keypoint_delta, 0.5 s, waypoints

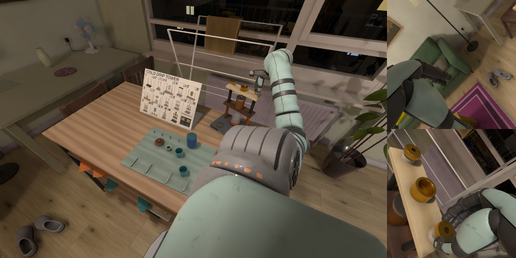R 307 410 652, 0 100 0, 22 0 98, 22, tips 13 22 105, 20 57 105, 5 56 105. L -562 171 -151, 0 100 0, 89 0 -45, 81, tips 13 10 103, 18 -89 104, 3 -90 105. Base. Head -63 46. Camera 698, 0 72 69, 100 0 0

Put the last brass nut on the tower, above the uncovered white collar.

R500501500497501517502501483t501513497i498493498m500495498 L500500500 B500500500 E500500
